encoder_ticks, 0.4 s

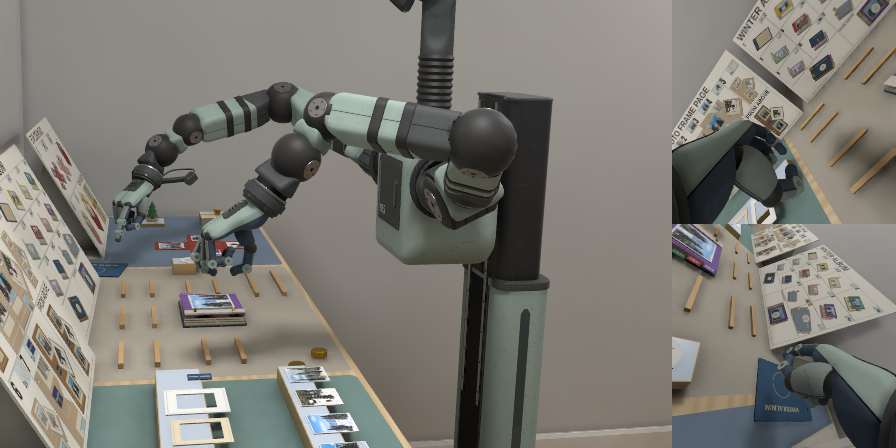R joints 123 48 40 82 21 -32 -85, 593 -271 68, 5 10 -99, 67 73 10, 0, tips 27 66 79, 24 92 102, 4 34 54, -8 31 49. L joints 154 68 43 120 66 2 -42, 469 330 134, 1 -1 -100, -100 0 -1, 9, tips 15 -24 91, 15 -55 92, 5 -37 62, -8 -34 55. Torso joints 607. Base. Camera 605 1604 469, -22 -96 -19, -97 22 3
3451,2600,2505,2976,2288,1686,1082,0,27,66,79,24,92,102,4,34,54,-8,31,49,3803,2818,2534,3412,2793,2071,1567,9,15,-24,91,15,-55,92,5,-37,62,-8,-34,55,607,0,0,2048

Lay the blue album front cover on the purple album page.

3395,2630,2529,2959,2278,1768,1088,0,28,65,80,24,93,102,4,34,54,-8,31,49,3804,2818,2535,3412,2794,2070,1567,9,15,-24,90,15,-55,92,5,-37,62,-8,-34,55,607,0,0,2048
